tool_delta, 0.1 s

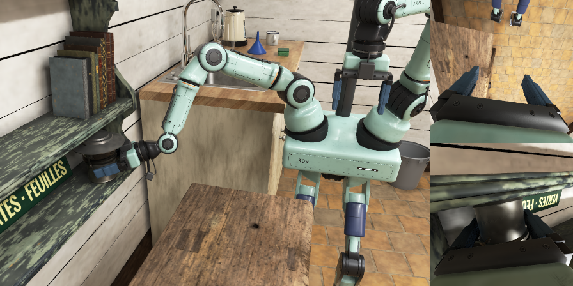R -357 574 1020, -95 26 -19, 19 0 -98, 94. L 346 309 845, 0 100 0, 96 0 -27, 94. Camera 1401, 0 44 90, 100 -1 0

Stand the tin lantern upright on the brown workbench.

R507501501500500500500 L500500500
